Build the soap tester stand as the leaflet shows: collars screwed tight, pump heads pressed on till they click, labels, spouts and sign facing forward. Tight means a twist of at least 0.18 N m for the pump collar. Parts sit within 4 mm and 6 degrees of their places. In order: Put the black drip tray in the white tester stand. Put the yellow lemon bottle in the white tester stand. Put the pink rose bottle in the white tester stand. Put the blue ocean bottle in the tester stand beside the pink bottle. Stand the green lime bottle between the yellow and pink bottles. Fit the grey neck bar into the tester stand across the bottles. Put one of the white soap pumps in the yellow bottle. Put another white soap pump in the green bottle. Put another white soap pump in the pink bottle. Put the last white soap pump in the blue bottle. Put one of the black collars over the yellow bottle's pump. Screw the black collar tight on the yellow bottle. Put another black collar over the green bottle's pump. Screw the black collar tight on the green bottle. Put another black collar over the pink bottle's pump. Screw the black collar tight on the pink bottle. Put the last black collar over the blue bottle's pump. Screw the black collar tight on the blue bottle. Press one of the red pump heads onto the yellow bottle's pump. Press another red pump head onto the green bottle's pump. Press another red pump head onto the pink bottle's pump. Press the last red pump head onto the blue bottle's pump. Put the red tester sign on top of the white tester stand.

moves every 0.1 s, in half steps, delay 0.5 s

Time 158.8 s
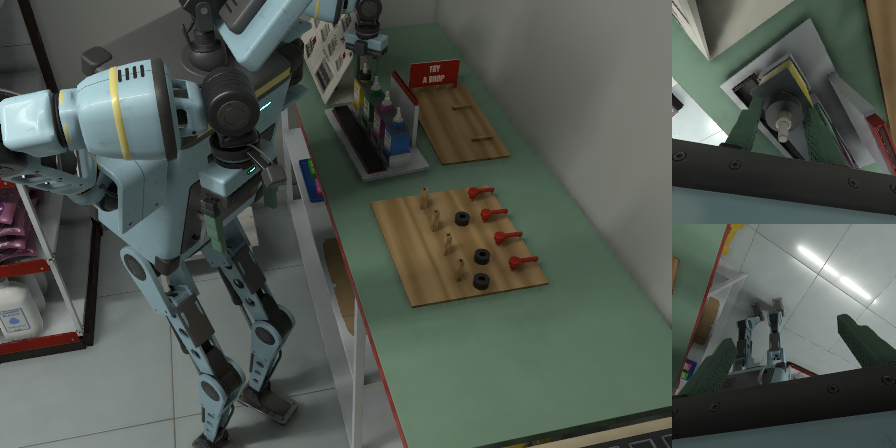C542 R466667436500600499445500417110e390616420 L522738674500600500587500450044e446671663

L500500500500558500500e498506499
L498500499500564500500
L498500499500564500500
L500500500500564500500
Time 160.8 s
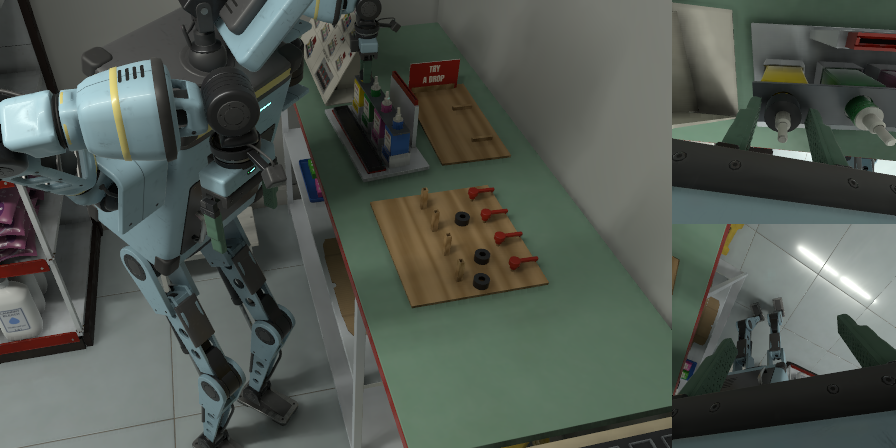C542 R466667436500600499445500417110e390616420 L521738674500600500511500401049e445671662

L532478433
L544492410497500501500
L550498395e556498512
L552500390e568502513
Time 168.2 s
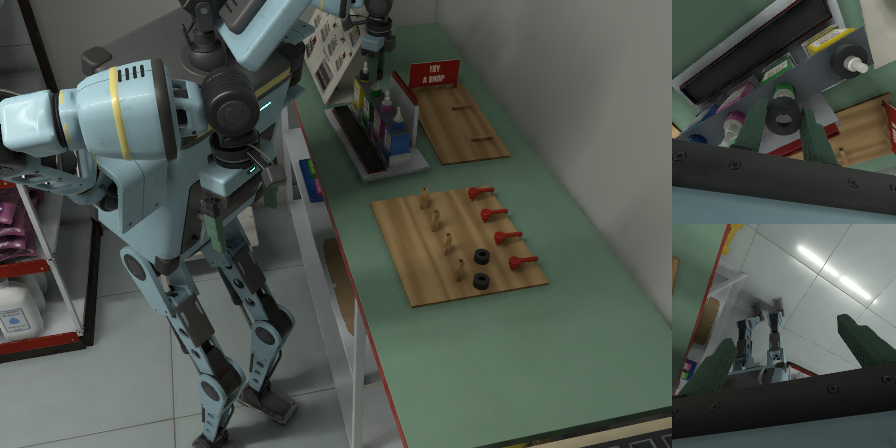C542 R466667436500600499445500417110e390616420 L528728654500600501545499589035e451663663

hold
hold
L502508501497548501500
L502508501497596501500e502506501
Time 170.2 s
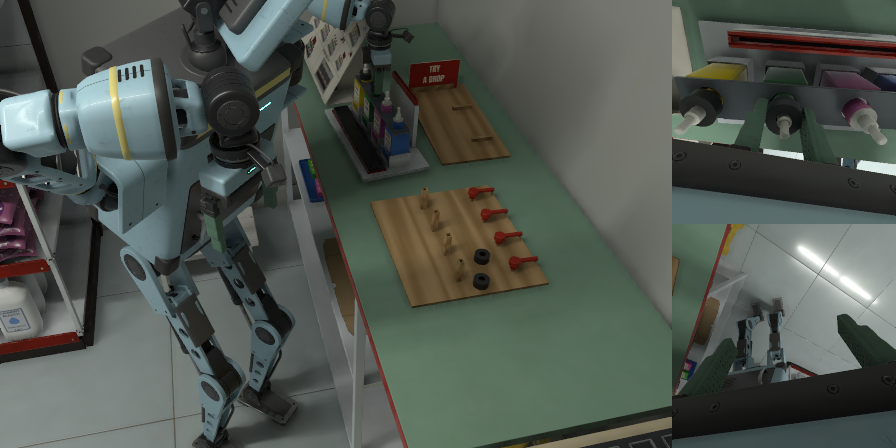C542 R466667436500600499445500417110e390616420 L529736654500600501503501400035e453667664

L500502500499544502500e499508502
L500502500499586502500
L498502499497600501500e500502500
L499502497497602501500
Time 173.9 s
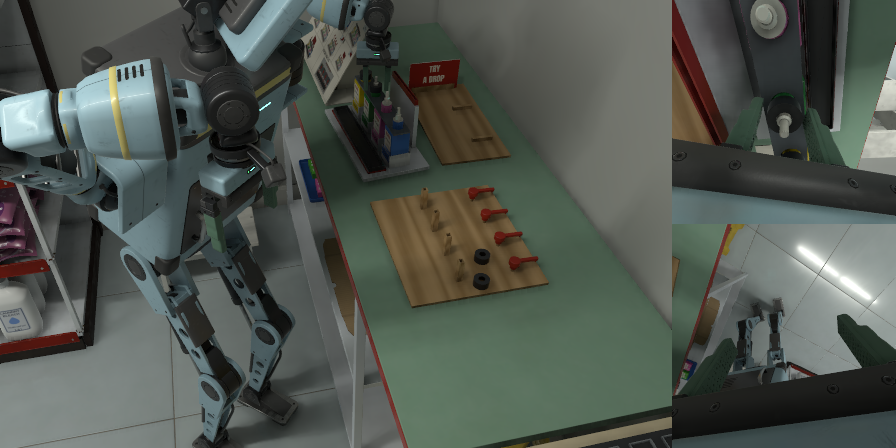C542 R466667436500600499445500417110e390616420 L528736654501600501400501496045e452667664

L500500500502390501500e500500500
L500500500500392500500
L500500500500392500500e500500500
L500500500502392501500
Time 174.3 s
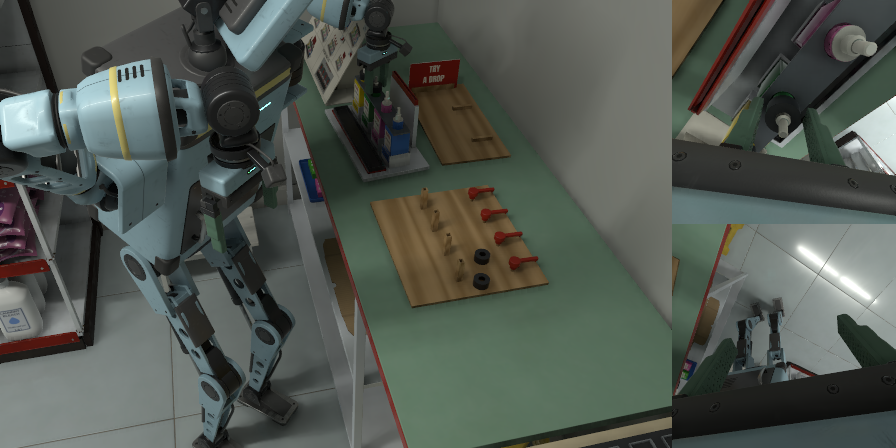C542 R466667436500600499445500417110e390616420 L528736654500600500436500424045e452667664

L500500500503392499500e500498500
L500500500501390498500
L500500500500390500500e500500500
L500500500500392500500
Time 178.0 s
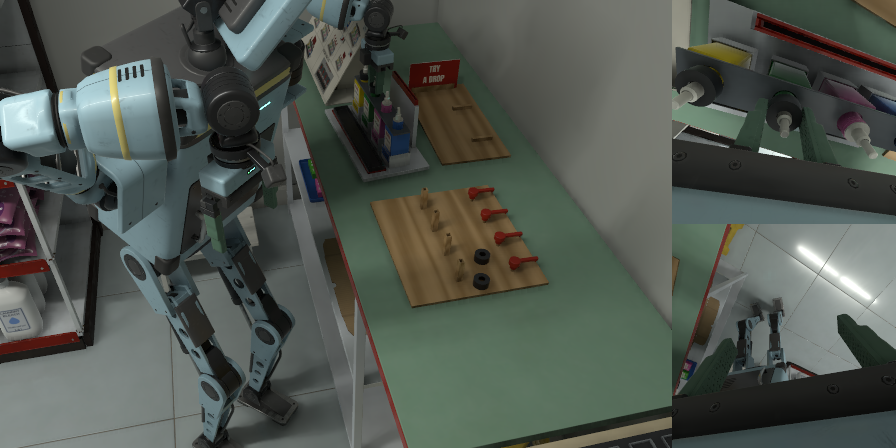C542 R466667436500600499445500417110e390616420 L528736654500600501528501404035e452667664

L500502500497608501500
L500502500497610501500e500504500
L500502500497610501500
L500502500497608501500e502504501
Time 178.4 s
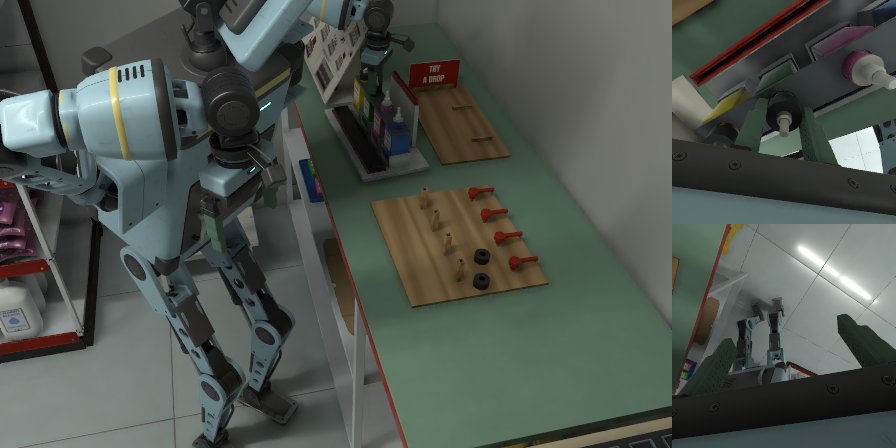C542 R466667436500600499445500417110e390616420 L528736654500600501448501415035e452667664

L501502498497608501500
L501502498497610501500e504504502
L500502500500608500500
L500502500500608500500e500504500
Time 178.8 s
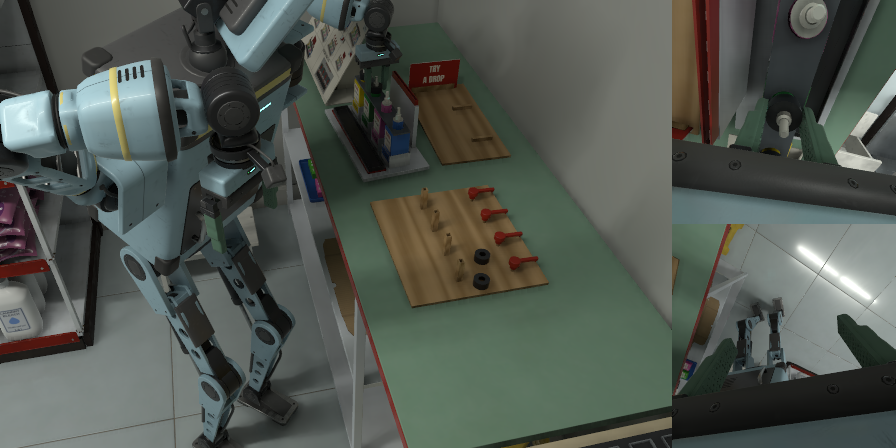C542 R466667436500600499445500417110e390616420 L528736654500600501402501481035e452668664

L501502498498608499500
L501502498497602501500e502504501
L501502498500564500500
L500502500500522500500
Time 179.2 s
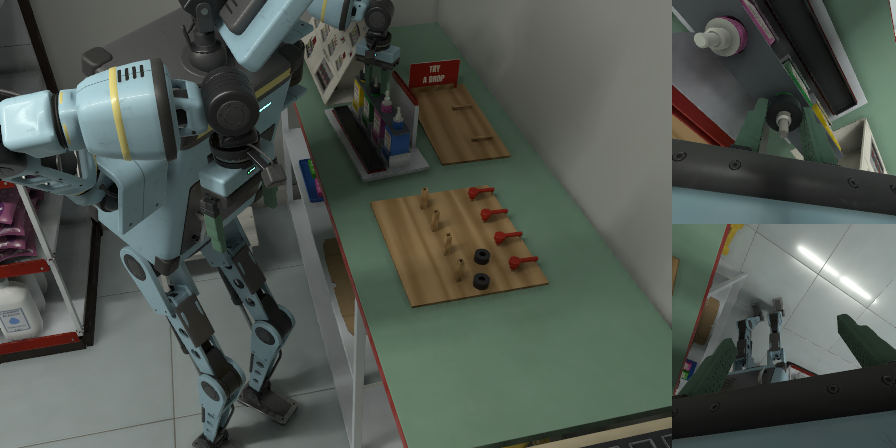C542 R466667436500600499445500417110e390616420 L528737654500600500420500559035e452668664

hold
hold
L501500498500500500510
hold
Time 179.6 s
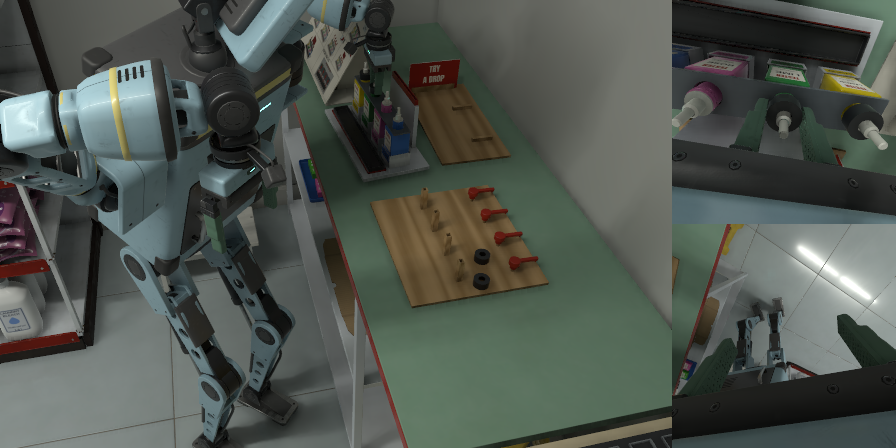C542 R466667436500600499445500417110e390616420 L528737654500600500487500599035e452669664

hold
hold
L499500502500492500500
L499502502500454500500
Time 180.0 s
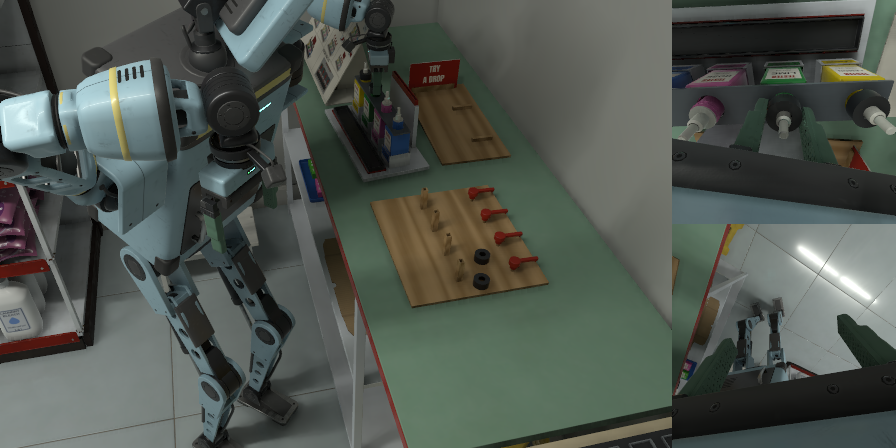C542 R466667436500600499445500417110e390616420 L528737654500600500497500600035e452669664

L497504501500412500500e497502501
L498502499500394500500
L500500500502392501500e500502500
L500500500502392501500
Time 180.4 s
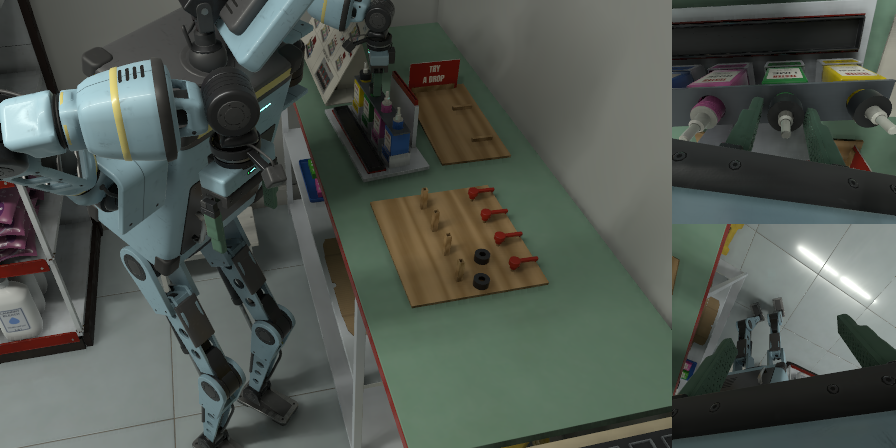C542 R466667436500600499445500417110e390616420 L528737654500600500497500600045e452669664

L503500499500392500500e500500500
L500500500500392500500
L500500500502390501500e500500500
L500500500502390501500
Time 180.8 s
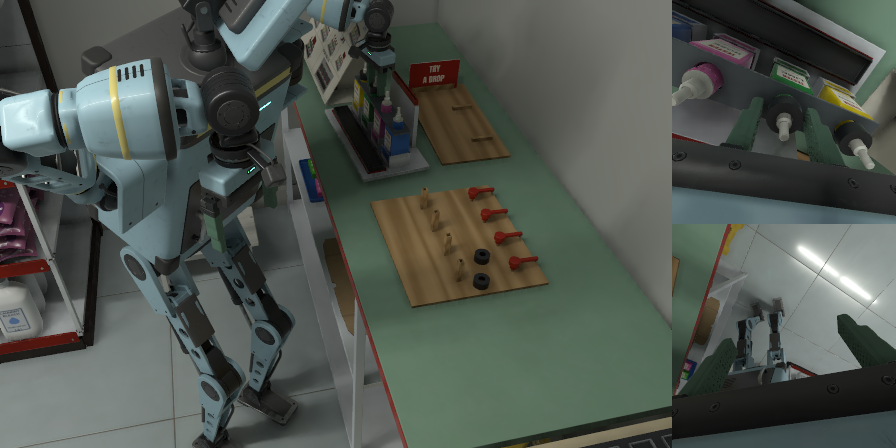C542 R466667436500600499445500417110e390616420 L528737654500600500445500584045e452668664

L500500500502392501500e500502500
L500500500502392501500
L500500500500392500500e500500500
L500500500500392500500
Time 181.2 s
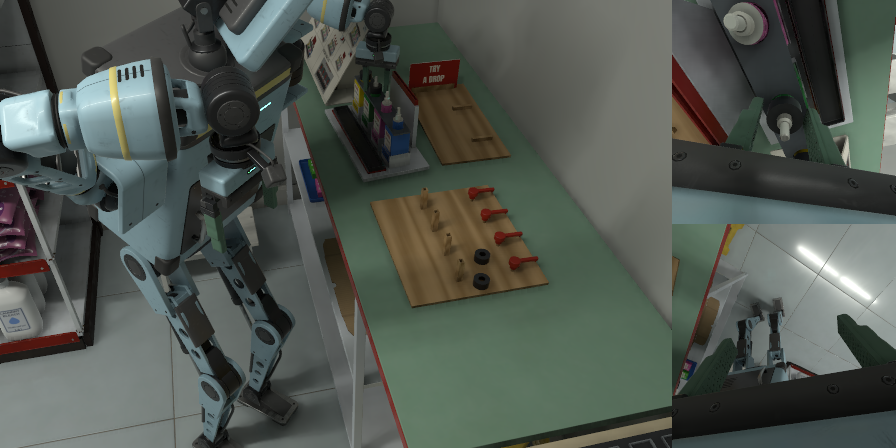C542 R466667436500600499445500417110e390616420 L528737654500600499401500516045e452668664

L500500500502392501500e500500500
L500500500502392501500
L500500500500390500500e500502500
L500500500500390500500
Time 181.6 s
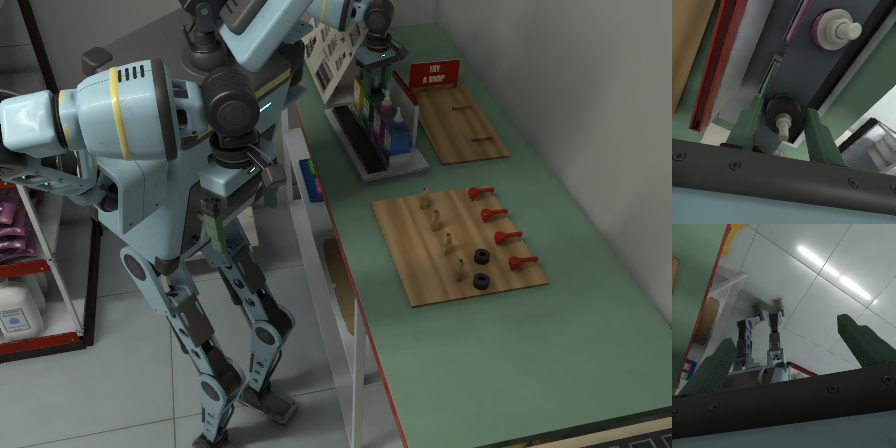C542 R466667436500600499445500417110e390616420 L528737654500600500422500438045e452668664

L500500500502392501500e500500500
L500500500502392501500
L500500500500392500500e500500500
L500500500500392500500
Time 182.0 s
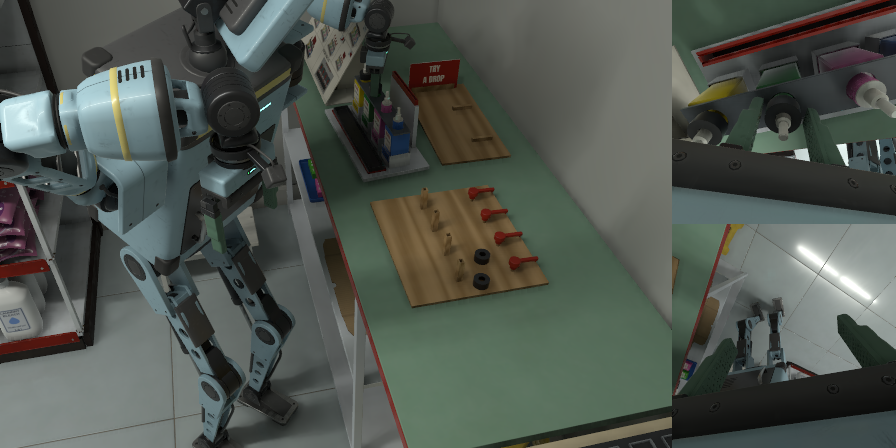C542 R466668436500600499445500417110e390616420 L528737654500600500492500400045e452667664

L500500500502392501500e500500500
L500500500502390501500
L500500500502392501500e500500500
L500500500502392501500
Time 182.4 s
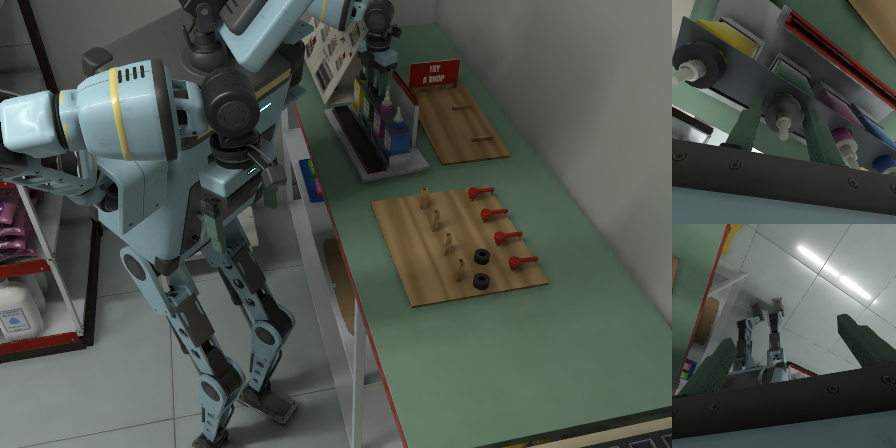C542 R466668436500600499445500417110e391616420 L528737654500600500568500427045e453667664

L500500500500390500500e500500500
L500500500501392498500
L500500500502400501500e497500501
L500500500502438501500
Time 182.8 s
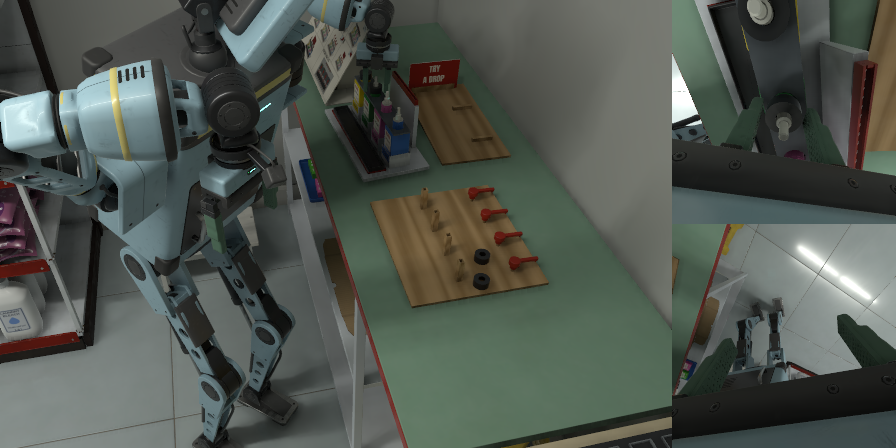C542 R466668436500600499445500417110e391616420 L528737654500600500600500501045e453667664

L500500500500478500500
hold
L500500500500500500500
hold
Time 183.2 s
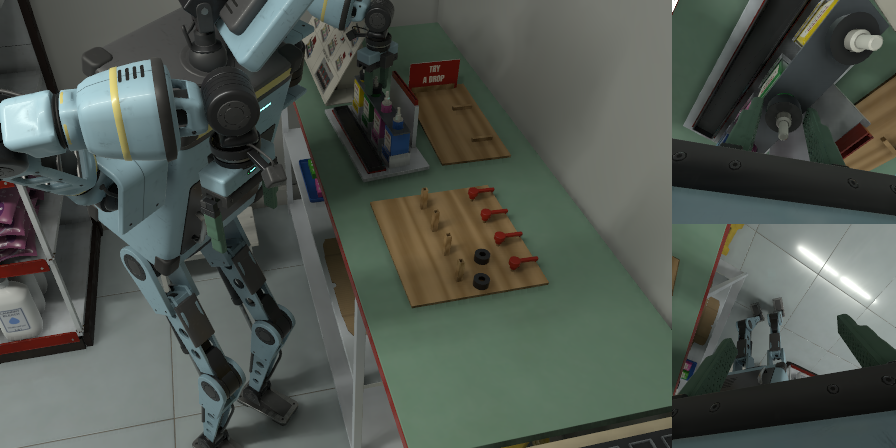C542 R466667436500600499445500417110e390616420 L528737654500600500567500574045e453666664

L500500500500500500460
L500500500500500500460
L500500500500500500460
L500500500500500500490
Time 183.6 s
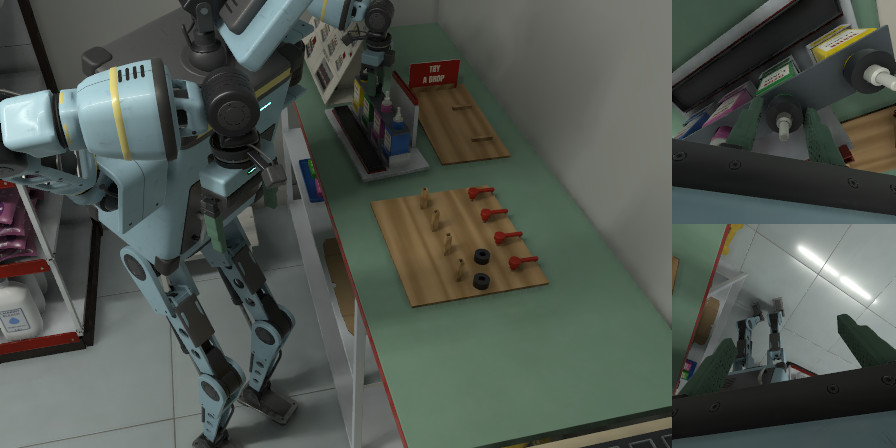C542 R466667436500600499445500417110e390616420 L528737654500600500544500590045e453666664

L500500500500508500490
L500500500500546500490
L501500498500588500500e500504500
L501500498498606499500
L500500500498608499500e497504501
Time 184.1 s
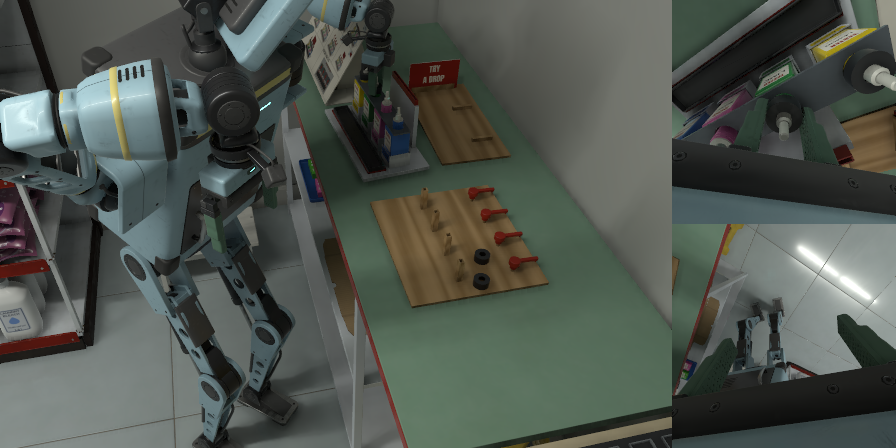C542 R466667436500600499445500417110e390616420 L528737654500600500544500590035e453666664

L500502500498608499500
L499502497498608499500e498504499
L499500497497608501500
L500500500497610501500e500506500
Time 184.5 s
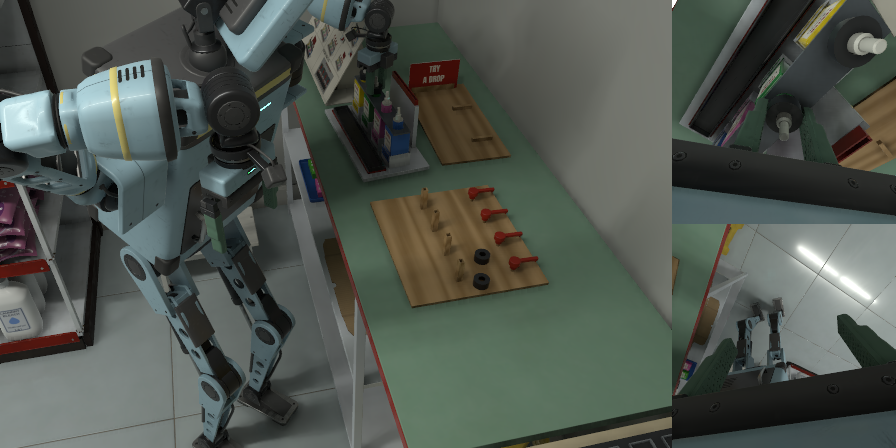C542 R466668436500600499445500417110e390616420 L528737654500600501578500562035e453666664

L500502500498610499500
L500502500498608499500e497504501
L501500498498608499500
L501500498498610499500e500504500
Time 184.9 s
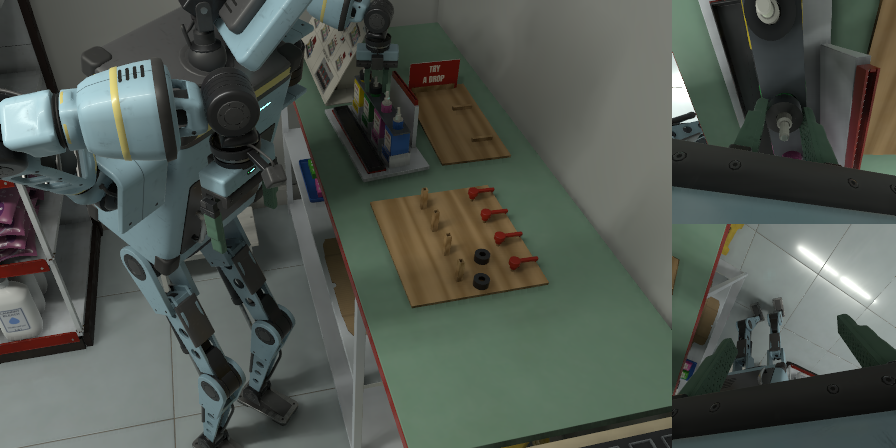C542 R466668436500600499445500417110e390616420 L528737654500600501599500485035e452667664

L501502498498610499500
L501500498498608499500e498506499
L501500498497608501500
L501502498497608501500e500504500
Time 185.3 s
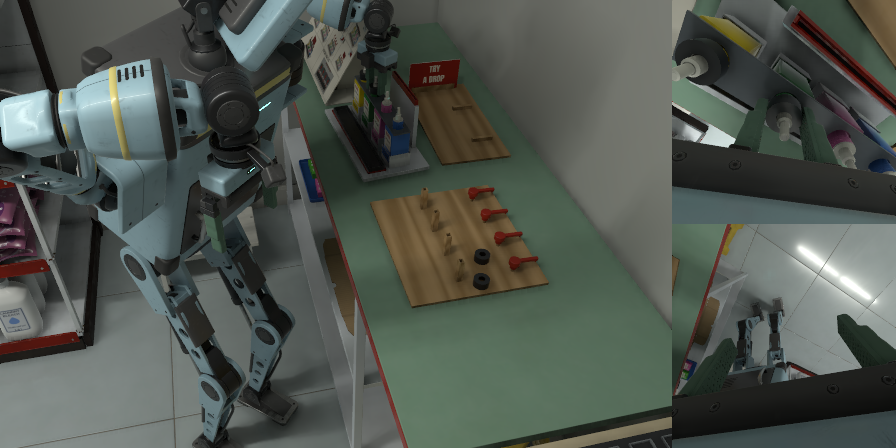C542 R466667436500600499445500417110e390616420 L528737654500600500556500417035e452667664

L501502498496610500500
L499502497496610500500e497506501
L499502497497608501500
L499502497497608501500e500504500
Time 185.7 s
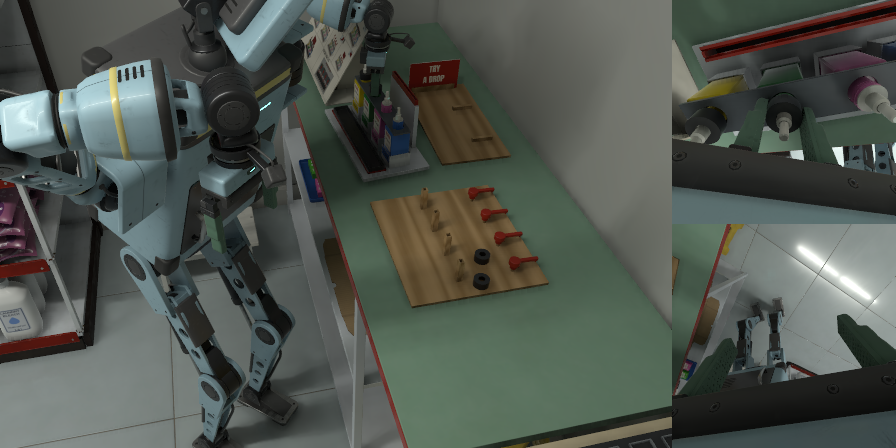C542 R466668436500600499445500417110e390616420 L528737654500600501476501403035e452668664

L499502497497608501500
L498502499497610501500e500504500
L498502499497610501500
L500502500497608501500e502502501
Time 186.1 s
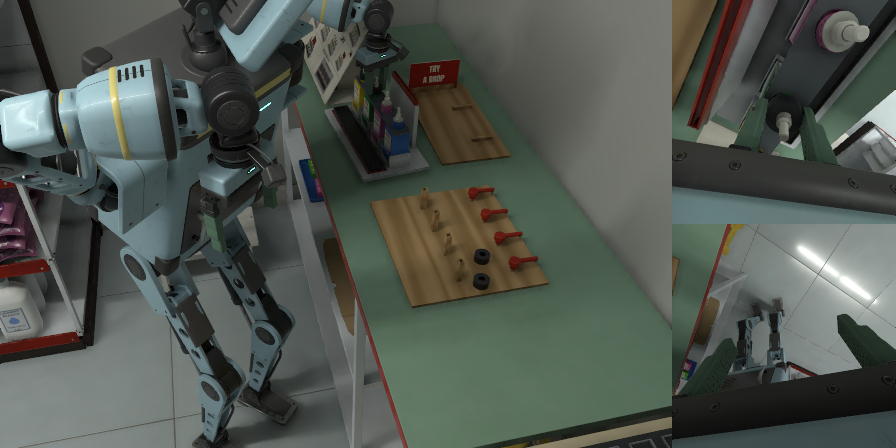C542 R466667436500600499445500417110e390616420 L528738654501600500412501452035e452668664

L500502500500608500500
L500502500500608500500e502504501
L500502500498608499500
L500502500498602499500e500502500
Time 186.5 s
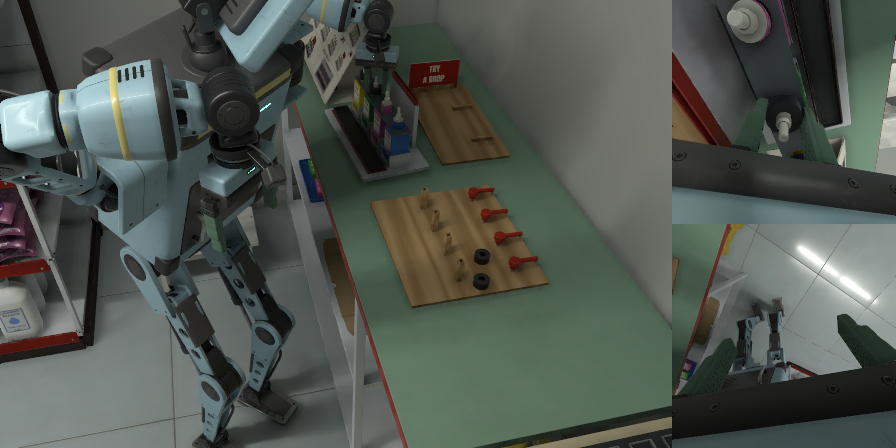C542 R466667436500600499445500417110e390616420 L528738654500600500405500532035e452668664

L501500498500564500500
hold
hold
L500500500498500499500
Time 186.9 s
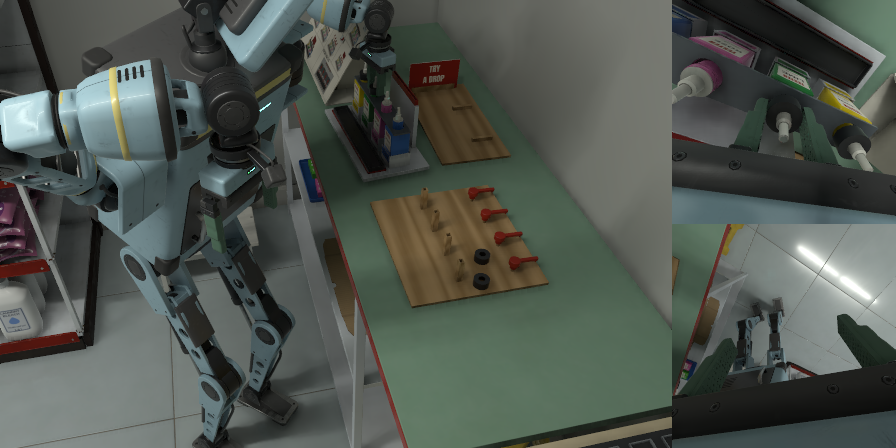C542 R466667436500600499445500417110e390616420 L528738654500600500459500591035e452668664

hold
hold
L501500498500500500510
hold
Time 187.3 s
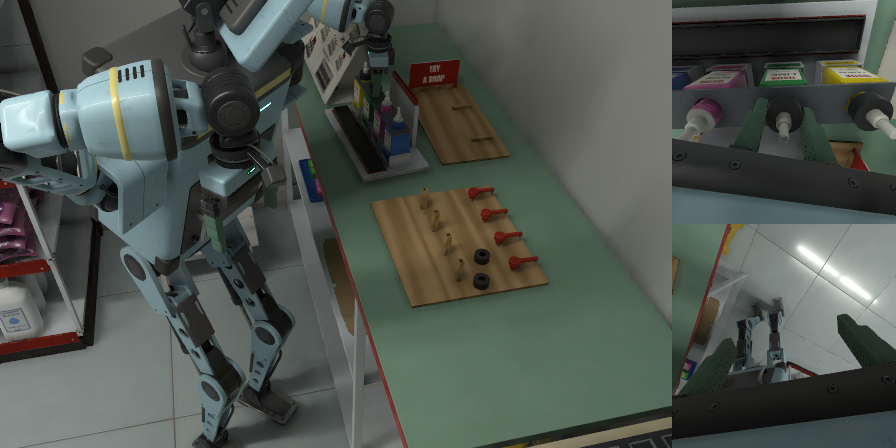C542 R466667436500600499445500417110e390616420 L528738654500600501496499600035e453668664

L500500500
hold
L499500502500492500500
L500500500500452500500e500502500
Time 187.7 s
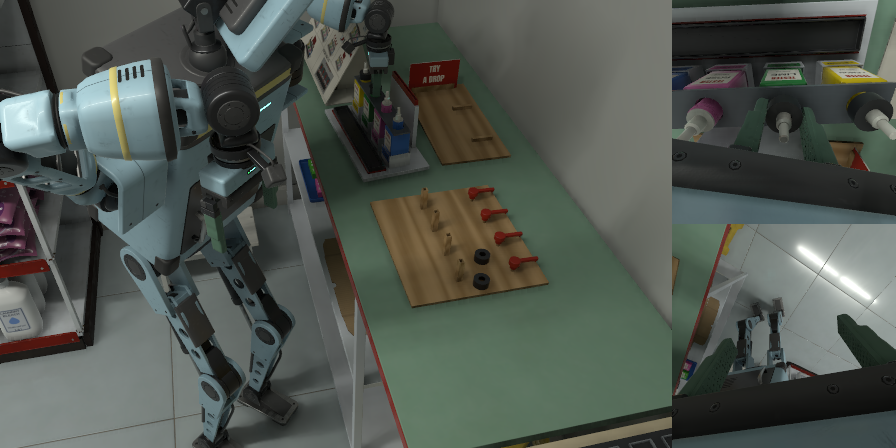C542 R466667436500600499445500417110e390616420 L528738654500600500496500600037e452668664

L500500500500410500500
L500500500500392500500e498502499
L500500500502388501500
L500500500502388501500e500502500
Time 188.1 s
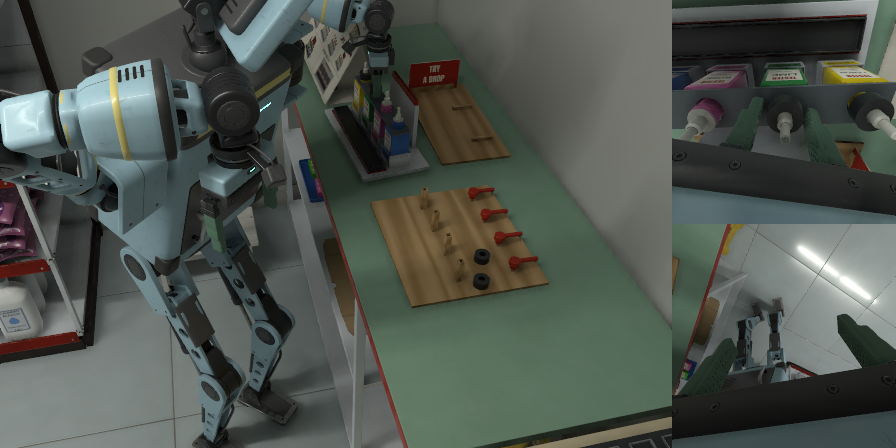C542 R466667436500600499445500417110e390616420 L528738654500600500496500600045e453668664

L500500500502388501500
L500500500502386501500e499500502
L500500500502388501500
L500500500500388500500e498502499
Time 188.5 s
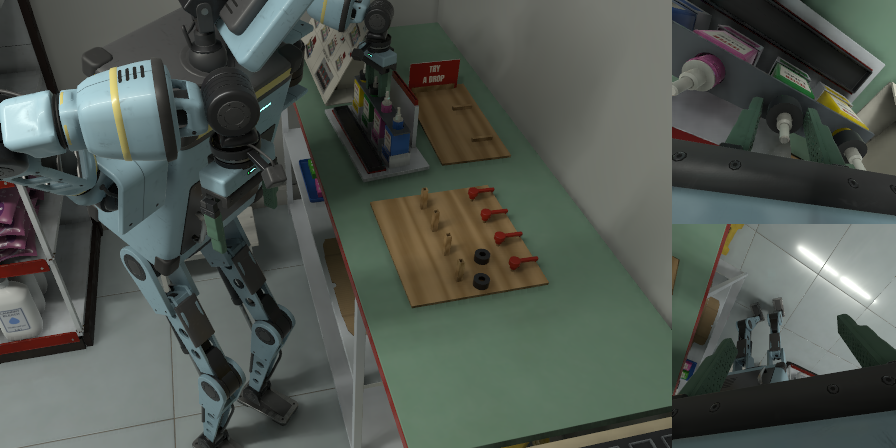C542 R466668436500600499445500417110e390616420 L528738654500600499435500576045e452668664

L500500500500388500500
L500498500502388501500e500502500
L500500500502388501500
L500502500502388501500e500500500
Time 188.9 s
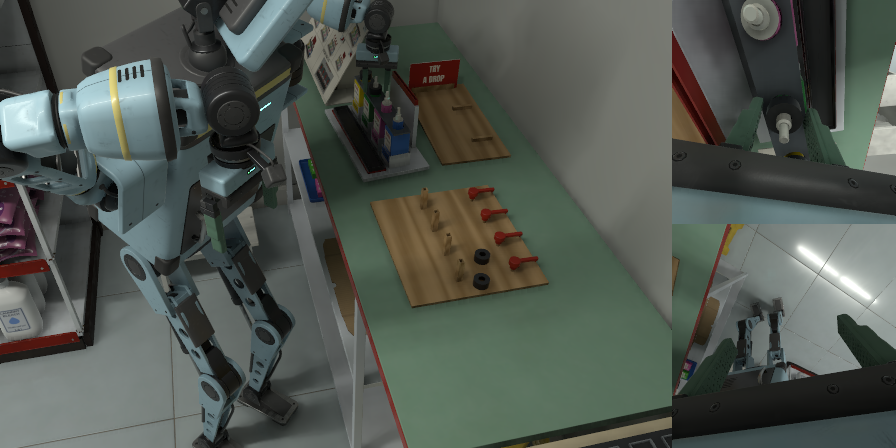C542 R466667436500600499445500417110e390616420 L528738654500600500400500501045e452668664

L500500500500388500500
L500498500500388500500e500500500
L500500500502388501500
L500502500502386501500e502502501
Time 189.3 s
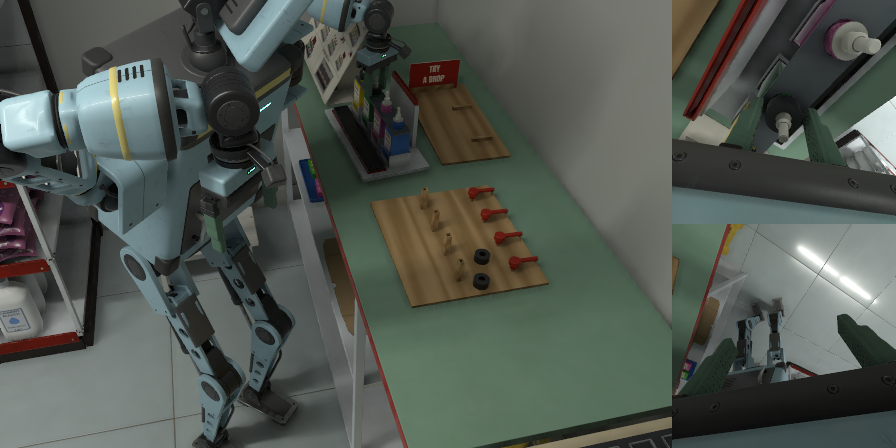C542 R466667436500600499445500417110e390616420 L528738654500600500434500425045e452668664

L500500500500386500500
L500498500500388500500e498500499
L500500500502388501500
L500500500502388501500e500500500
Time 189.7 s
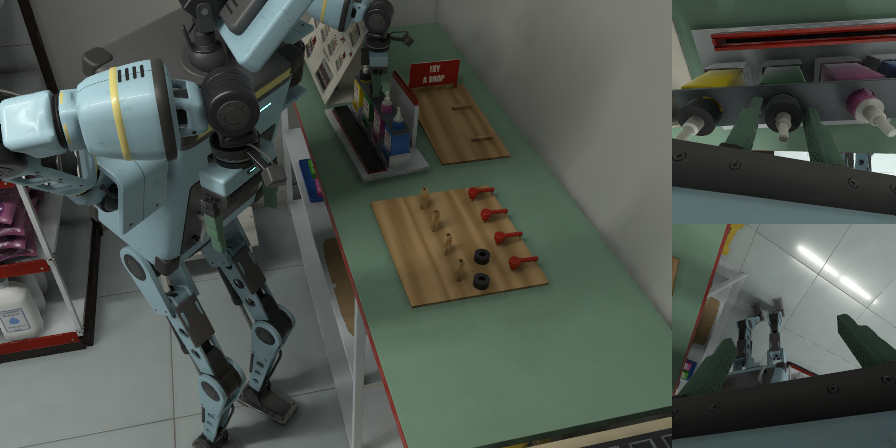C542 R466667436500600499445500417110e390616420 L528738654500600500513500401045e452668664

L500500500502388501500
L500500500502388501500e497502501
L500500500500396500500
L500500500500434500500
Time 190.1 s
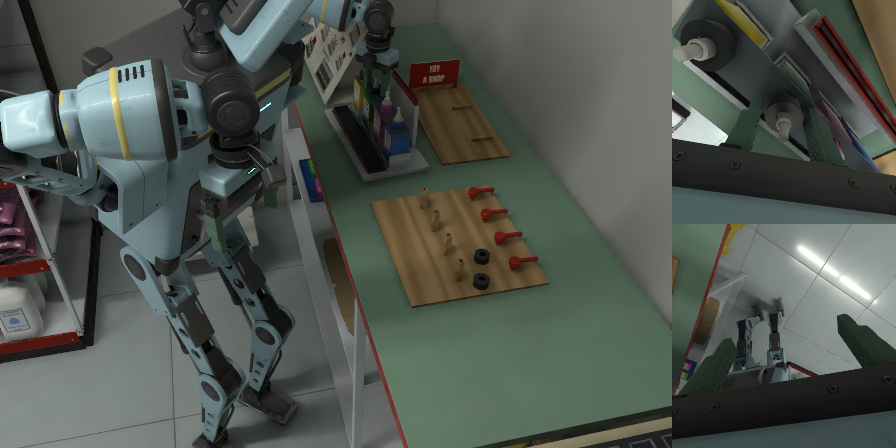C542 R466667436500600499445500417110e390616420 L528738654500600500583500445045e452667664

hold
L500500500
hold
L500500500500500500460
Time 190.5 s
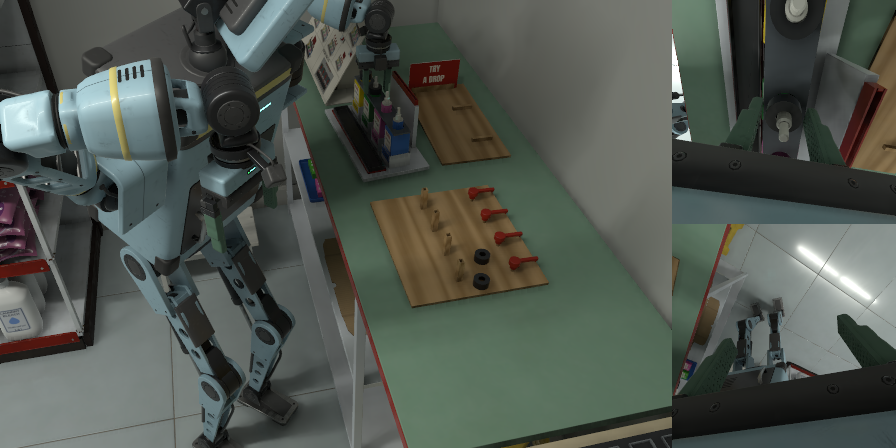C542 R466667436500600499445500417110e390616420 L528738654500600500597500526045e453667664

L500500500500500500460
L500500500500500500460
L500500500500500500490
L500500500500508500490
L498500499500546500490e497506501
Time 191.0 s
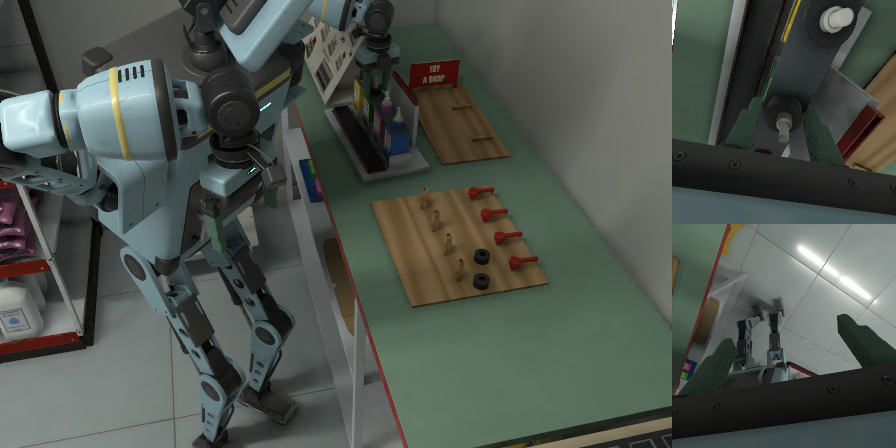C542 R466667436500600499445500417110e390616420 L528738654499600500590501544045e453667664

L499500497500584500500
L499502497498602499500e498504499
L499502497498606499500
L498502499498606499500e498504499
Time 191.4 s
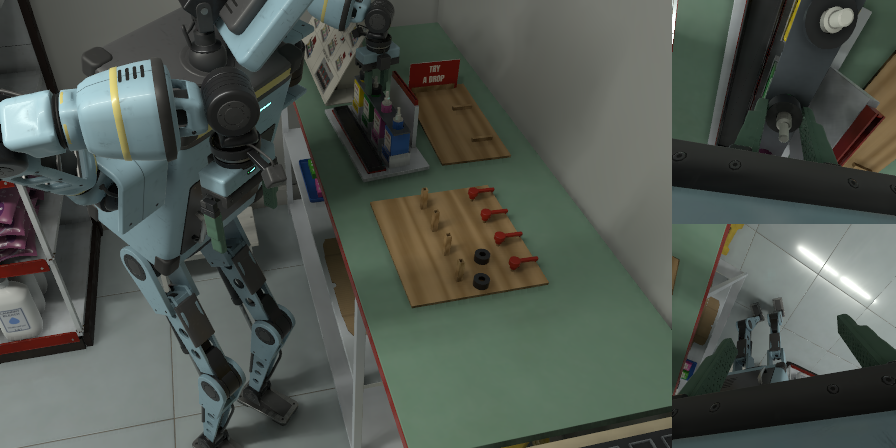C542 R466667436500600499445500417110e390616420 L528738654500600500590501544035e453667664

L500502500497606501500
L500502500497608501500e500504500
L501502498498608499500
L501502498498606499500e500504500
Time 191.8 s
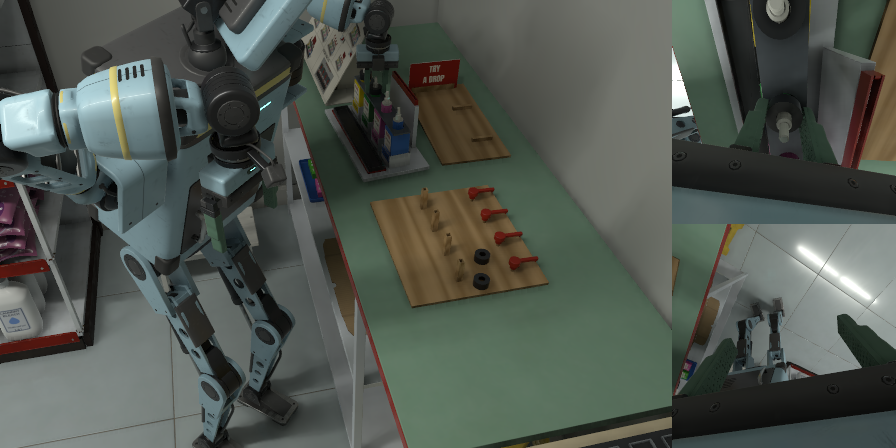C542 R466667436500600499445500417110e390616420 L528738654500600501600500492035e453667664

L500502500498606499500
L500502500497606501500e499504502
L501502498497606501500
L501502498498596499500e500504500
